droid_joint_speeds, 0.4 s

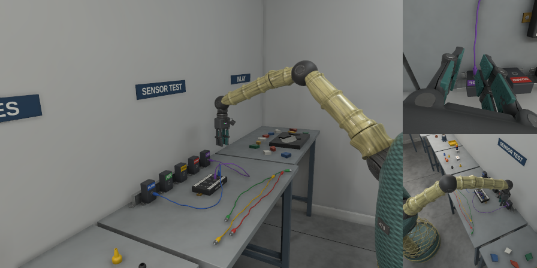R joints 149 37 -21 70 -19 -66 16, 698 -786 161, 2 0 -100, 73 68 1, 31. Torso joints 530. Base. Camera 666 799 590, 9 -97 -23, -100 -9 -4

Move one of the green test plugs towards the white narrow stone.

[0.26, -0.14, -0.31, 0.38, 0.12, 0.18, 0.60, 0.69, 0.001, 0.000, 0.000, 0.000]
